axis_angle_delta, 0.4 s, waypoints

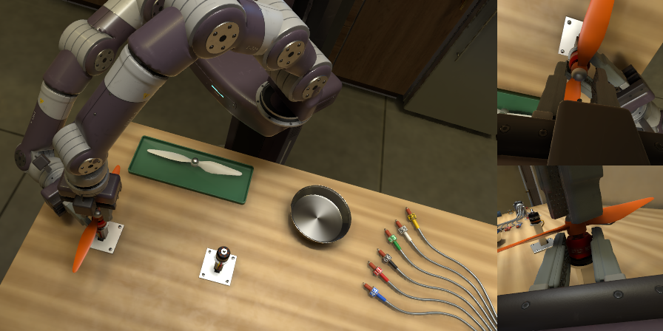R 499 166 935, -18 97 13, 98 19 -1, 28. L 499 168 978, 0 0 -100, 73 -69 0, 32. Base. Camera 601 551 1795, -44 -32 -84, -79 59 18

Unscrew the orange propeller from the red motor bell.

right position: 0.0 0.0 0.0; rotation: -0.10 0.91 -0.40 0.4; gripper: 0.0
left position: 0.0 0.0 0.2; rotation: 0.00 0.00 -1.00 47.4
base: 0.0 0.0 0.0
